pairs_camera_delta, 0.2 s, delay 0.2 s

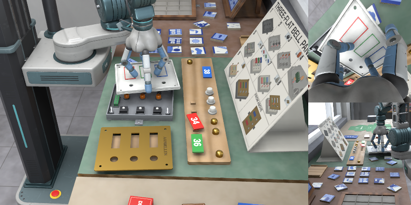R -28 -101 1234, 3 80 60, 99 -9 7, 51, tips 0 -34 157, 97 0 156, 0 36 158, -97 0 156. Base. Camera 725, -3 -80 -59

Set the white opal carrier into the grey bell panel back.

position x=-12 y=+42 z=-57 rotation rx=-0.4 ry=+7.3 rz=+5.5 grip=-15 thumb thumb_x=+0 thumb_y=+18 thumb_z=-7 index index_x=+0 index_y=+0 index_z=+0 middle middle_x=+0 middle_y=-27 middle_z=-11 ring ring_x=+0 ring_y=+0 ring_z=+0 | base forward=+0 left=+0 turn_left=+0.0
